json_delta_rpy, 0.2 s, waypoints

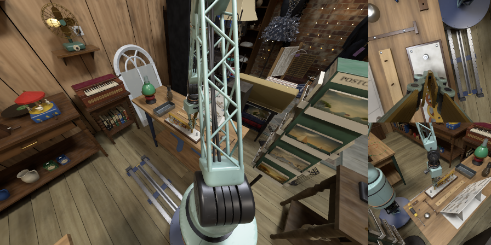R 444 -401 887, -2 0 -100, 36 93 0, 7. Base. Camera 36 150 1598, 48 -53 -70, -74 -67 0

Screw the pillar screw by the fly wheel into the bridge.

{"arm": {"position": {"x": 1.1, "y": 1.4, "z": -0.7}, "rotation": {"roll": 0.9, "pitch": -1.5, "yaw": -0.2}, "grip": 0.00}, "base": {"forward": -0.2, "left": 0.0, "turn_left": -0.1}}
